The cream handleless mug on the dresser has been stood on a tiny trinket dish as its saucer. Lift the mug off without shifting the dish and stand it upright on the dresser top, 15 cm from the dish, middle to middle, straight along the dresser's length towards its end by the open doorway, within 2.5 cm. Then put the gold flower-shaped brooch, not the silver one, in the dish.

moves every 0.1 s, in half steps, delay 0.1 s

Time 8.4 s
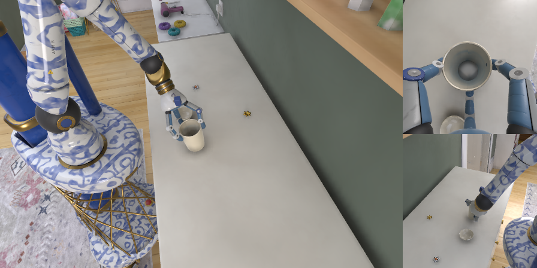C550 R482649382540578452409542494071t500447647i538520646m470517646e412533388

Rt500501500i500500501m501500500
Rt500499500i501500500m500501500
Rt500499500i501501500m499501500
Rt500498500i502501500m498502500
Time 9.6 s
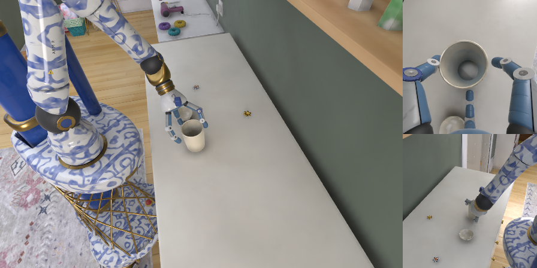C550 R482649382539578452409542494097t500437647i547526647m454526647e412533388

R497492508t500501500
R497478516t500507500i498499500m502499500
R490454521t500513500i493496500m507496500
R482432525t500515500i490494500m510494500
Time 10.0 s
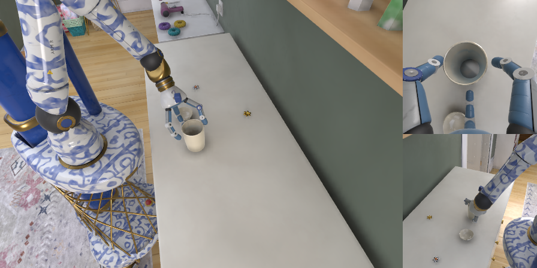C550 R482646385539578452409542494094t500441647i546526647m454526647e411533387

R480422526504504498500t500499500i490494500m510494500
R486426527508510499500i489494500m511494500
R500448524514518495500i489494500m511494500
R513472519523524494500i489494500m511494500
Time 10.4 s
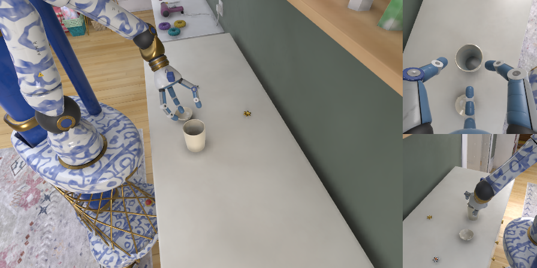C550 R480630390538580454410543500073t500444647i534519647m466519647e401530379

R521488516525526492500i489494500m511494500
R521494512527528492500i489494500m511494500
R521500510527528492500i489494500m511494500
R521502510527526492500t500503500i496498499m503498499
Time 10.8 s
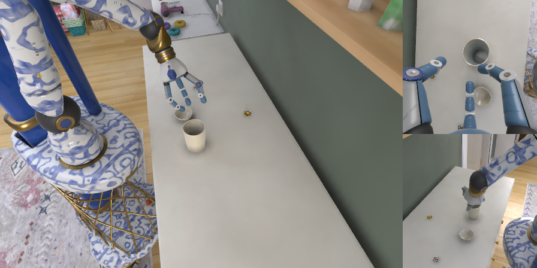C550 R484628394534586462415545526054t500443647i521512647m479512647e401529378

R521502510525526492500t500514499i489494494m511494494
R521504510525526492500t500503500i497498500m503498500
R523504510525526492500t500504500i498499501
R523504510527528492500t500506500m500500502
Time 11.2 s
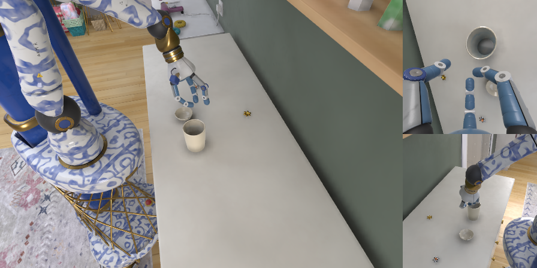C550 R490629397532590472425543550037t500450646i513508645m487508645e403530378

R521504510527528492500t500512500i499499501
R521504510525528492500t500512500
R521504510525528494500t500512500
R521506510524528496500t500512500
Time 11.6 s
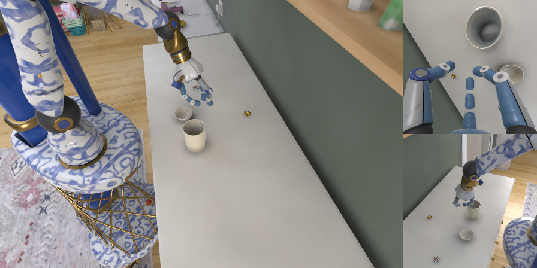C550 R496630399532593482440535572029t500462647i513507647m487508646e406530379

R521506510524528496500t500512500
R521506510522530496500t500512500
R521506510522530496500t500512500
R521508510522530498500t500506498i493496496m507496497
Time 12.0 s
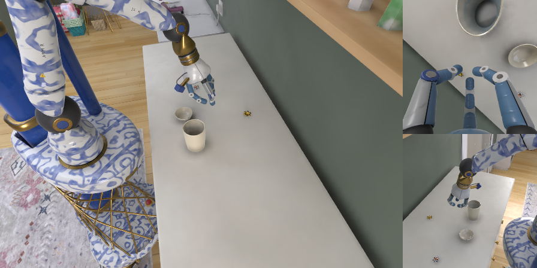C550 R501631402532594491459522588019t500477647i513507647m487508646e410531380

R521508510522530498500t500516492i478488485m522487486
R521508510522530500500t500504501i501501501m499500501e550520528
R521510510522530500500t500505499i495498498m504498498
R523510510522530500500t500506498i491497495m509497495
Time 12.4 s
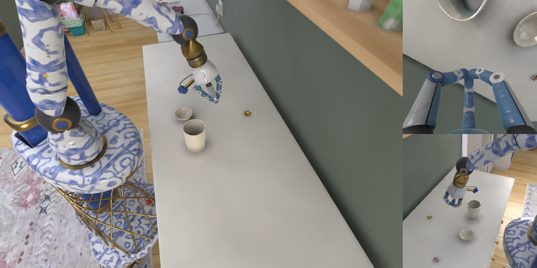C550 R506633405531595499481507598002t500488645i507503644m492503644e414533382

R521510510522532502500t500498502i505504503m495504503
R521510510522532502500t500496503
R521510510522530504500m494505503
R521510510524530504500
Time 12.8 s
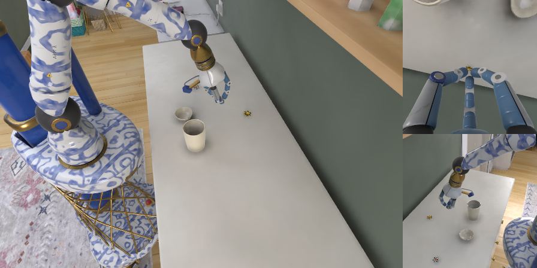C550 R512635407530595507505491600009t500486646i510506646m489506646e419535383

R519512510524530504500i502501500
R521512508524530506500
R521512510523528508500
R521512510523528508500
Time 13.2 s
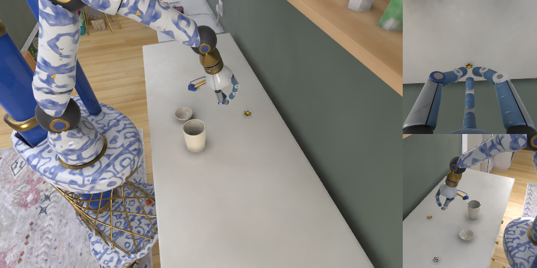C550 R517638410529594516528476593013t500485647i512507647m487507647e425537383

R519512508523528510500
R519514508523528510500
R521514508525526510500
R519514508525526512500
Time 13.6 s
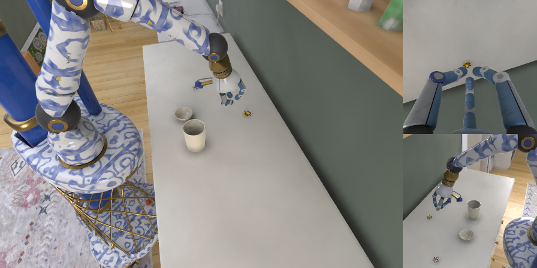C550 R523641413526593526548464580013t500485647i513507647m487507647e431540382

R519514508525526514500
R519514508525526514500
R517516507525524514500e558544505
R517516507527524514500e558546505
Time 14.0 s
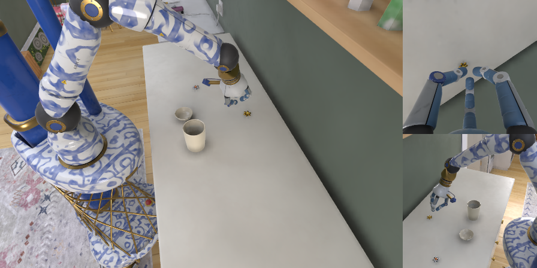C550 R528643415522590538567457561013t500485647i513507647m487507647e438545380

R519516508527524514500
R520516506525524514500
R517514507525524514500
R517516507527524514500
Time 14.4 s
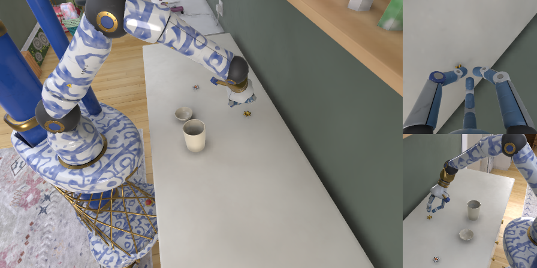C550 R533647417520584550581457540013t500485647i513507647m487507647e445550378

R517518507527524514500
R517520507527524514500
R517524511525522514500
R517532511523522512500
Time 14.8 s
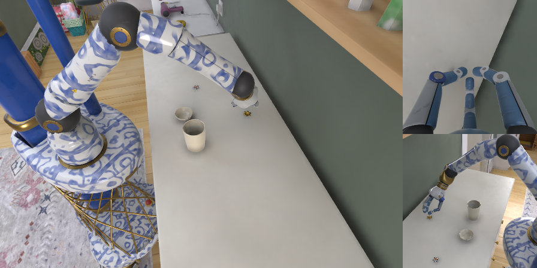C550 R537650420521576562591461516013t500485647i513507647m487507647e452555374

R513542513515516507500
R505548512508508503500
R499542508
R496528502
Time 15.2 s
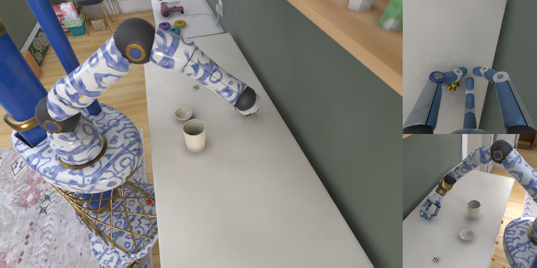C550 R541659423523571567594465504013t500485647i513507647m487507647e458563372

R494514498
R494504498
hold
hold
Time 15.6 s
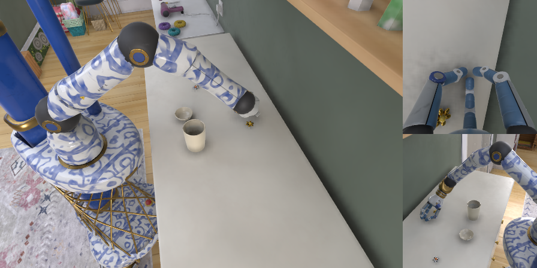C550 R541662423524571567593465504013t500486647i513507647m487507647e459565372

hold
hold
R497496486
R498490470t500499500
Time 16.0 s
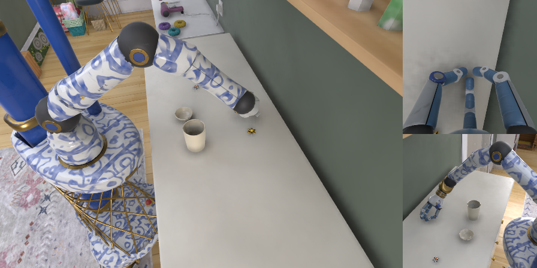C550 R541661423524571567593465504013t500486647i513507647m487507647e459565372

R500492446502502500500
R500498430500504500500
R500502424500504500500
R502504428500504500500e519530487
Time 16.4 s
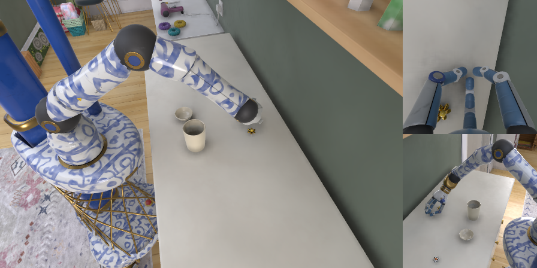C550 R541660411525571566594465503014t500485647i513507647m487507647e459564367

R500510448
R498514470
R497510486
R496506494t500499501
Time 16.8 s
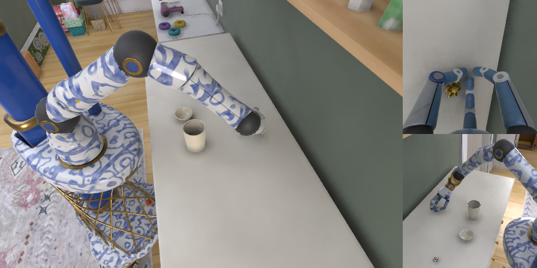C550 R542662402526571566594465501012t500487646i513507647m488508646e459565363

hold
hold
R496500498t500497502
R496496498t500496502
